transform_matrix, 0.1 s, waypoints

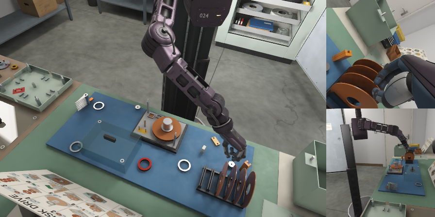R 633 -29 175, 32 -11 -94, 49 87 7, 5, tips 13 33 102, 19 51 103, 5 51 103, -8 34 54, -18 33 49. Base. Camera 944 -337 799, -66 13 -74, 14 99 5
matrix: -0.810 0.493 0.318 0.633 0.486 0.868 -0.106 -0.029 -0.329 0.068 -0.942 0.175; gripper: 0.005; thumb: 0.013 0.033 0.102; index: 0.019 0.051 0.103; middle: 0.005 0.051 0.103; ring: -0.008 0.034 0.054; little: -0.018 0.033 0.049
base: 0.000 0.000 0.000

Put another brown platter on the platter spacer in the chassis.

matrix: -0.808 0.490 0.329 0.642 0.484 0.869 -0.105 -0.029 -0.337 0.074 -0.939 0.160; gripper: 0.002; thumb: 0.014 0.039 0.101; index: 0.019 0.048 0.103; middle: 0.005 0.047 0.103; ring: -0.009 0.034 0.053; little: -0.018 0.034 0.048
